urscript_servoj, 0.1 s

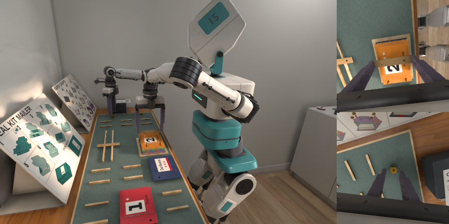R joints 92 40 -82 58 -94 98 -140, 589 -359 56, 1 0 -100, -38 -92 0, 37. L joints 121 14 -108 101 -62 76 170, 389 11 88, 0 0 -100, -100 -2 0, 105. Torso joints 306. Base. Camera 503 885 505, -21 -91 -35, -98 21 3
servoj([1.6029, 0.7053, -1.4296, 1.0078, -1.6394, 1.7161, -2.4486]) # right
rq_move(181) # right
servoj([2.1077, 0.2386, -1.8884, 1.7658, -1.0800, 1.3204, 2.9746]) # left
rq_move(47) # left
set_torso([0.306])
set_base([0.000, 0.000, 0.0000])

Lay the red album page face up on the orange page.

servoj([1.5922, 0.7092, -1.4308, 1.0116, -1.6415, 1.7048, -2.4488]) # right
servoj([2.1103, 0.2668, -1.8946, 1.7902, -1.0864, 1.3181, 2.9698]) # left
rq_move(59) # left
set_base([0.000, 0.000, -0.0002])
